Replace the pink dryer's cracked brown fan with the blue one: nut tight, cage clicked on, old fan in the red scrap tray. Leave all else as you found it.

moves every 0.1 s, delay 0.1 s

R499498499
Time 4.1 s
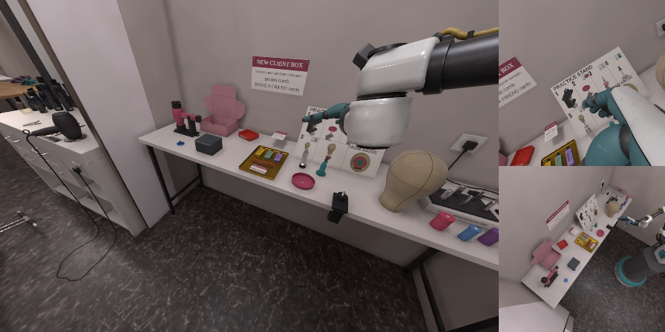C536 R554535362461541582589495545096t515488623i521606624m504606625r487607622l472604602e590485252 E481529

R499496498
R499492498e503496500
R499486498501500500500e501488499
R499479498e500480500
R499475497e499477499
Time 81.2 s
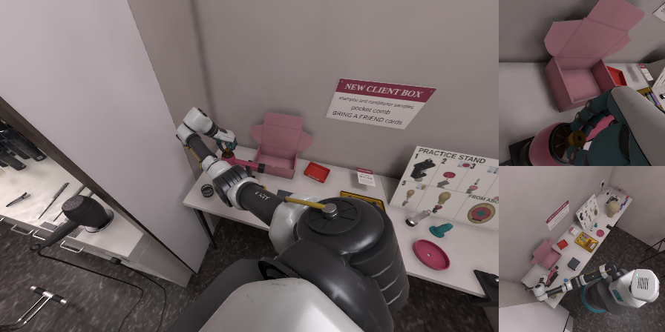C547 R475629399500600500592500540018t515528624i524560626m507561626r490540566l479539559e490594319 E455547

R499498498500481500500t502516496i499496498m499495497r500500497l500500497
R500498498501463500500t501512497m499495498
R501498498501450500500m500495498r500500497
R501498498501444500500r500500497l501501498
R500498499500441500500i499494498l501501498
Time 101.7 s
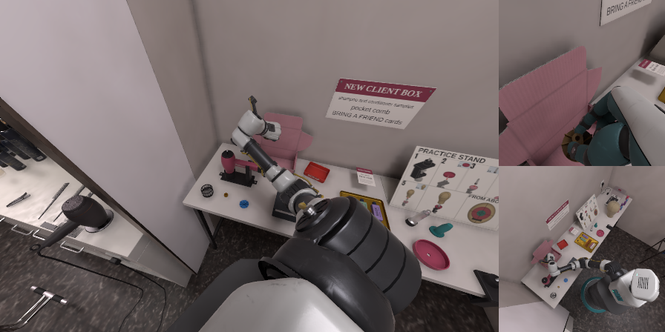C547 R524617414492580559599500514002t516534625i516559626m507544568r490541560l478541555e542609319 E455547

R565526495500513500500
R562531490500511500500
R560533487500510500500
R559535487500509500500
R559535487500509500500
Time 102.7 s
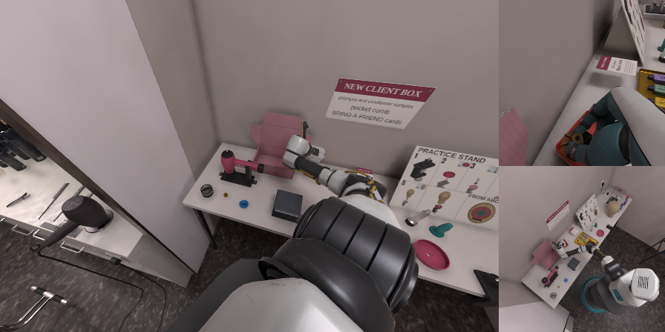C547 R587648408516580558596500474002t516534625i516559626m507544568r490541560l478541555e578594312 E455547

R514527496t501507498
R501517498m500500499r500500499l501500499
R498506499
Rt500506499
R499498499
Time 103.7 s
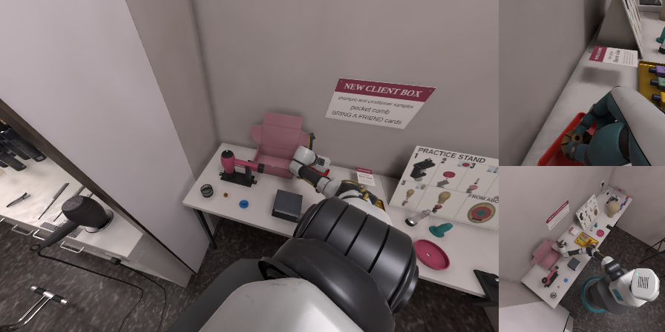C547 R596662406518580557595500469002t517534625i516559626m507544568r490541561l478540555e573602309 E455547

R499524498
R498518499
R498510498
hold
R499500498
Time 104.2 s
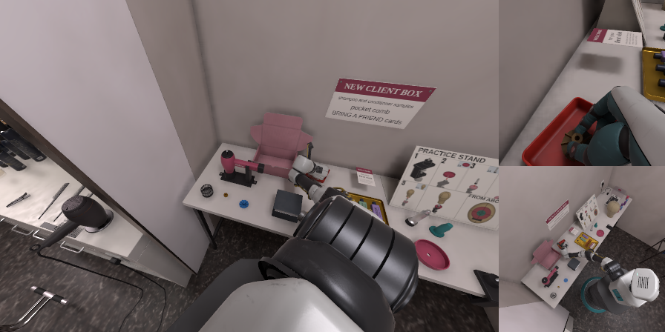C547 R597674405518580557595500469002t517534625i516559626m507544568r490541561l478540555e564608309 E455547

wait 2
Rt500505499i500496499
Rt500502500i500499500
Rt500499500i500501500
R500497499t500497500i500503500
R500487499t500495500i500505500
R499474500t499494499i499506499m500500502r500500502l500500502
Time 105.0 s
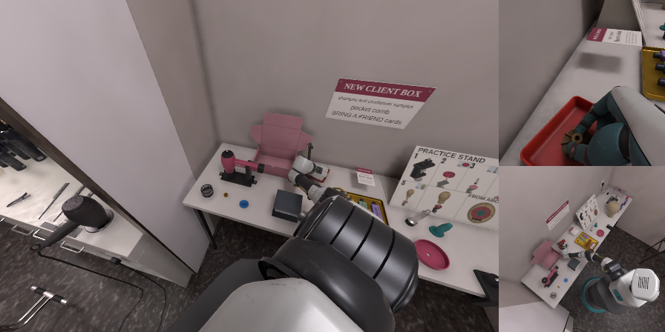C547 R597674405518580557595500469005t517533625i516560626m507544568r490541561l478540555e564608310 E455547

R494459503500498500500t498497499i499504499l501499503
R486451508500496500500i499501500m499501503r500500503l501499504
R471449515499491500500m500500502
R458454520499488500500m500500502r500500502
R447463511499484500500m500500502r500500502
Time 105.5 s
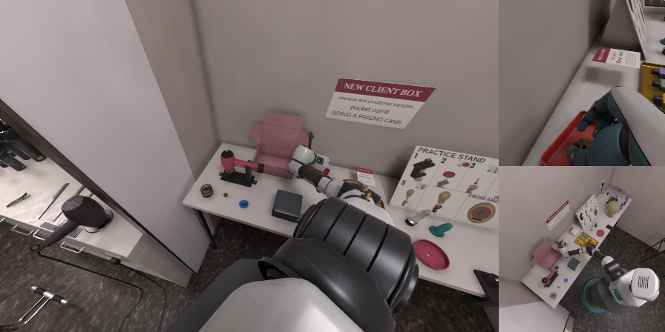C547 R592657408515580558597500475012t515528624i515566626m506544571r490541564l479539559e576599310 E455547

R441471497499481500500m500500502
R442483476499480499500r500499501
R444492462499480500500m500500502
R446498454499480500500
R446499454499480500500
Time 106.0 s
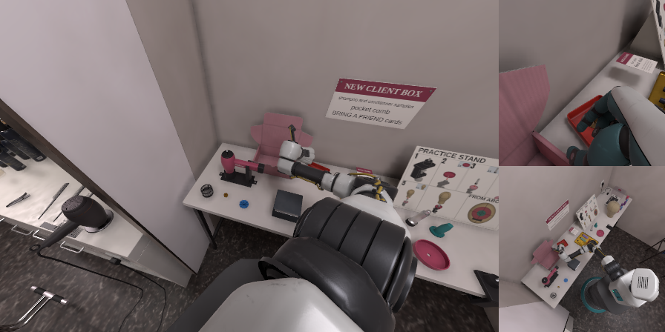C547 R565645404498581558600499504011t515528624i515565626m507544573r490540566l479539559e584592308 E455547

R445500454499480500500
R445500454499481501500
R445500455499480501500
R445501455499479500500
R444505457499475500500
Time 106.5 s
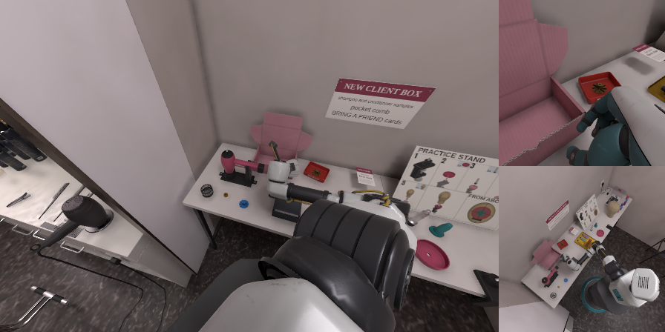C547 R539645382480582553593500536011t515528624i515565626m507544574r490540566l479539559e586599296 E455547

R445510461499470499500
R447516467499463499500
R451521474499459499500
R455526478499457499500
R458527482499458499500
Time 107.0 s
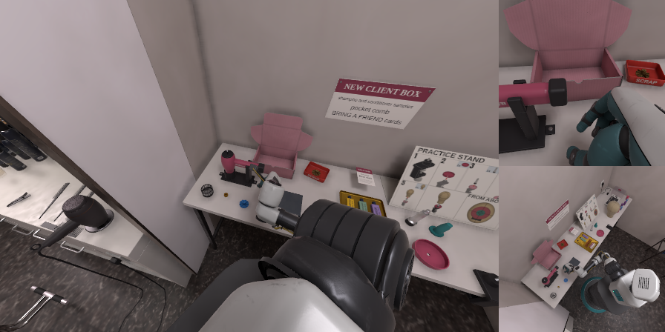C547 R513651364458584535563499578011t515528624i515565626m507544574r490540566l479539559e579615275 E455547

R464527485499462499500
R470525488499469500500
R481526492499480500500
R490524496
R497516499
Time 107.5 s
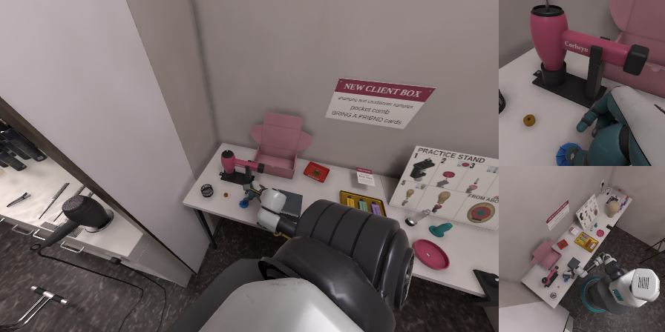C547 R497663356447585508514500599011t515528624i515565626m507544574r490540566l479539559e576617270 E455547

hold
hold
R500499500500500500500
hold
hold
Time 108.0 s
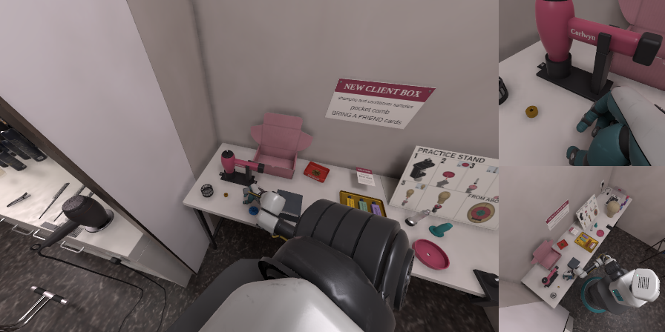C547 R497668355447585505510500600011t515528624i515565626m507544574r490540566l479539559e574619269 E455547

hold
R507499493500504500500
R515499486500508500500
R520499480500510500500
R520499479500511500500
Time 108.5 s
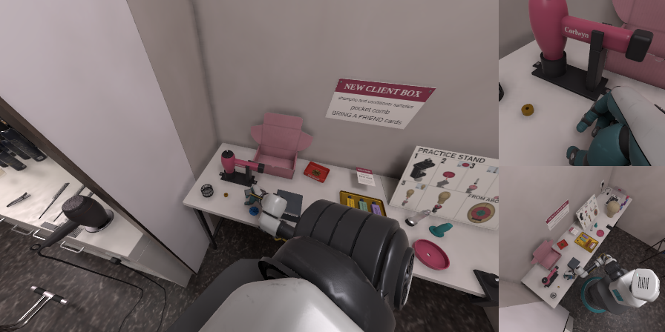C547 R500668353447585508514500599011t515528624i515565626m507544574r490540566l479539559e576617266 E455547

R517499482500509500500
R512500487500507500500
R506500493500504500500
hold
hold
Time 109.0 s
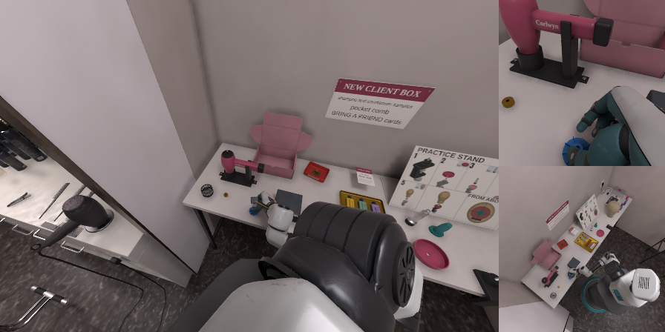C547 R507668346448584515528500596011t515528624i515565626m507544574r490540566l479539559e580614259 E455547

hold
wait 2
R498500500
R498500501
hold
hold
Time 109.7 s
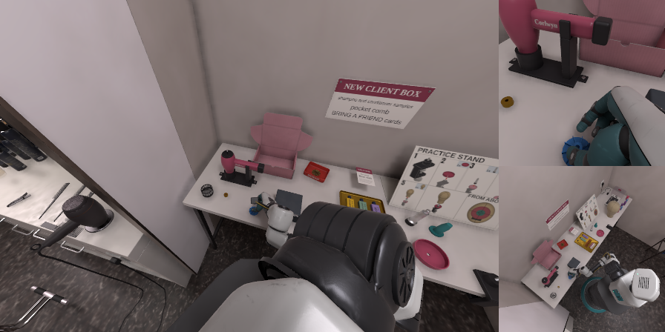C547 R507669346448584515528500596011t515528624i515565626m507544574r490540566l479539559e580614258 E455547

hold
R498509500
R498518499
R499520499
R501517499
R502513499499501501500
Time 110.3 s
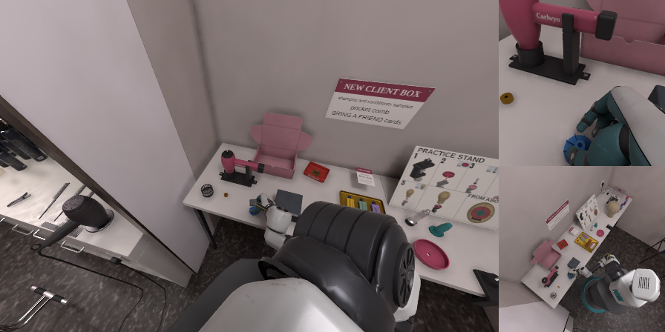C547 R507672347450585515527499596011t515528624i515565626m507544574r490540566l479539559e578616258 E455547

R503511499l500501501
hold
hold
hold
R504498498
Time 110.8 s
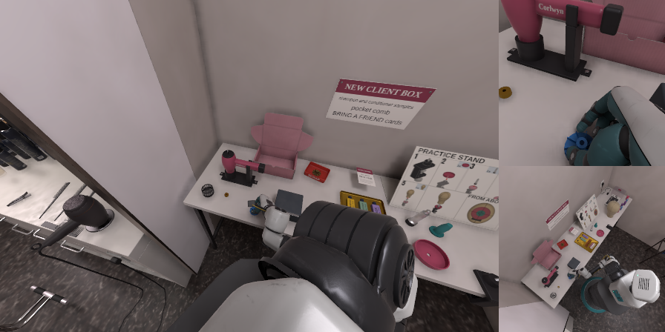C547 R507675347453587514527499596011t515528624i515565626m507544574r490540566l479539560e576618257 E455547

R504492498
R504485498l500499499
R503481498
R501484498
hold
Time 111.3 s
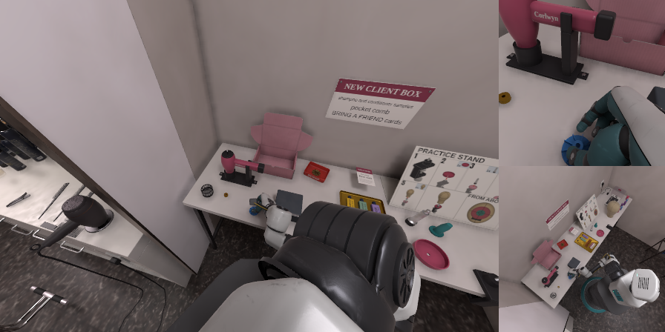C547 R507670346450585515528500596011t515528624i515565626m507544574r490540566l479539560e579615258 E455547

hold
R497499500
hold
hold
R499509500
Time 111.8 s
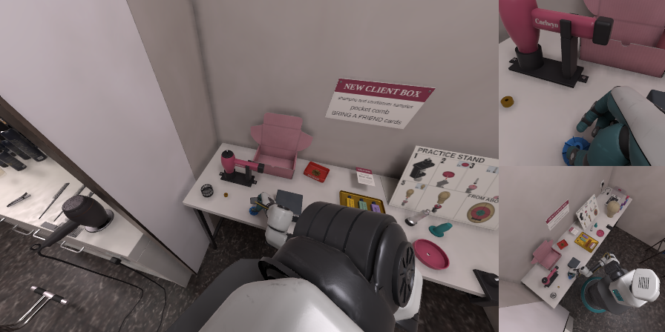C547 R507669346449585515528500596011t515528624i515565626m507544574r490540566l479539559e580615258 E455547

R498517500
R498519500
R499515499
hold
hold
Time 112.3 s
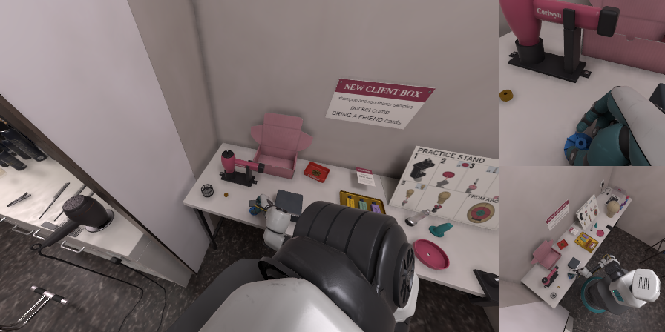C547 R507674346450586515527499596011t515528624i515565626m507544574r490540566l478539559e577617257 E455547

hold
R503497498
R503490498
R503484499
R502480499
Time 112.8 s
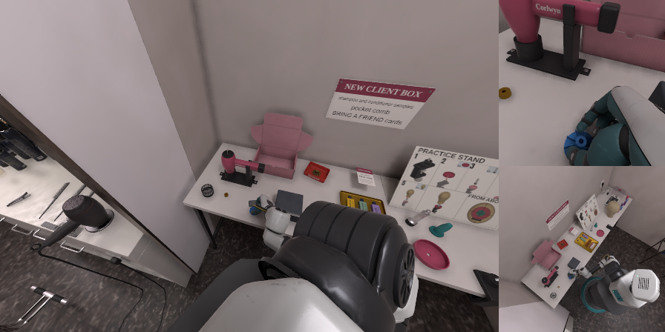C547 R507674346450586515528500596011t515528624i515565626m507544574r490540566l479539559e577617257 E455547

R500485499
R498492499
hold
hold
R498499500
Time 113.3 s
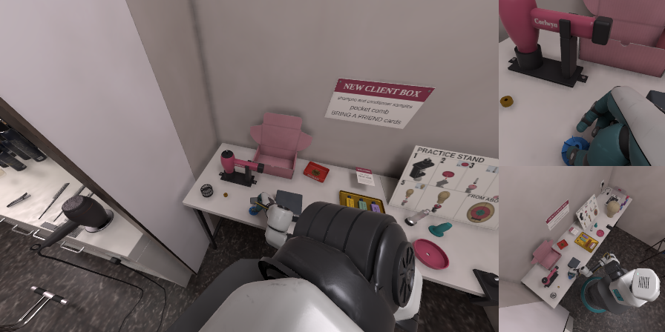C547 R507669346449585515528500596011t515528624i515565626m507544574r490540566l479539559e579615258 E455547

hold
R499501500
R499509500
R499517500
R499518500
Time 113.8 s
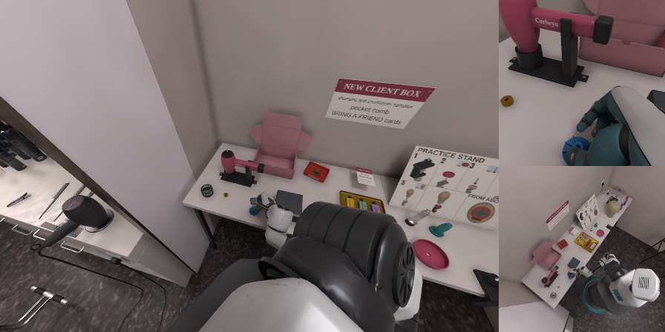C547 R507669346449585515528500596011t515528624i515565626m507544574r490540566l479539559e579615258 E455547

R499513499
R501509499
hold
R502502499
Rt499501500
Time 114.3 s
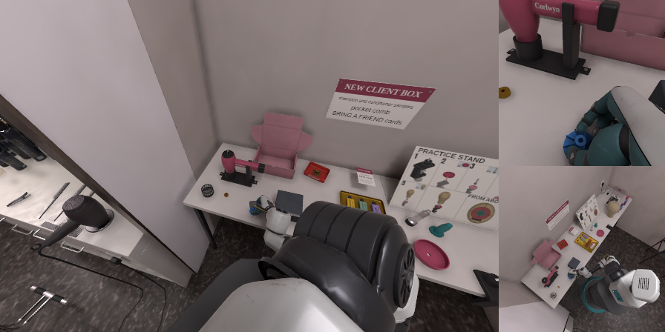C547 R507675346450585515528500596011t516528624i515565626m507544574r490540566l479539559e577617257 E455547

hold
hold
R501500499
R502499498
R503500498
R503501498
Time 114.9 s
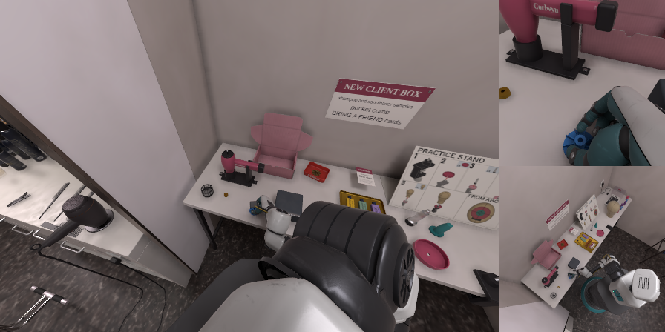C547 R507675346449585515528500596010t515529624i515565626m507544574r490540566l479539559e577617257 E455547

R502501499
Rt498500500
hold
Rt498499500i500500499
hold
hold
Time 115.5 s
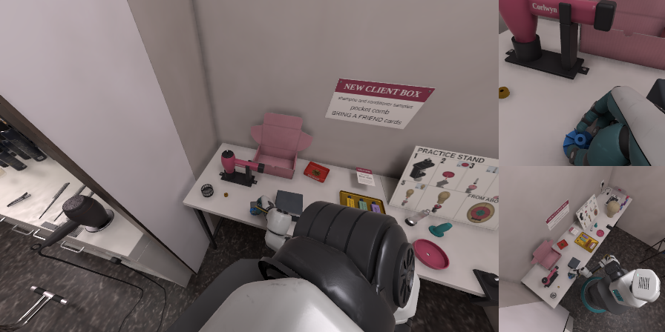C547 R508675346449585515528500596010t516529624i515564625m507544574r490540566l479539559e577617257 E455547

Ri500501500
Rt498503500i500499501
Rt499504500i500498501
Rt499505500i500497500
Rt499505500i500495500
Rt499505500i500495500
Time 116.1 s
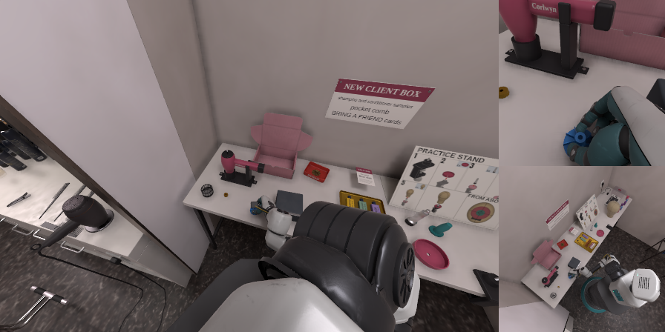C547 R508675346449585515528500596006t516533624i515563625m507544574r490540566l479539559e577617257 E455547

Rt499504500i500501500
Rt499501499i500498499
Rt499505498i501494498m500500498r500501499l500501499
Ri501492498m500500497r500500497l501501498
Rl501500497
